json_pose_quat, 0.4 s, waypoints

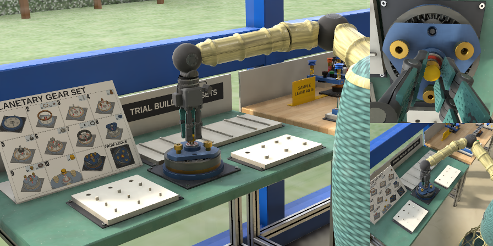R 730 -162 126, 0 0 -100, -86 51 -1, 21. Camera -224 1076 615, 59 -75 -28, -79 -61 -6
{"arm": {"position": [0.730, -0.162, 0.126], "rotation": [0.001, -0.496, 0.868, -0.003], "gripper": 0.021}}

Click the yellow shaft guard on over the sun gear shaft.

{"arm": {"position": [0.730, -0.161, 0.109], "rotation": [-0.002, -0.497, 0.868, -0.001], "gripper": 0.011}}
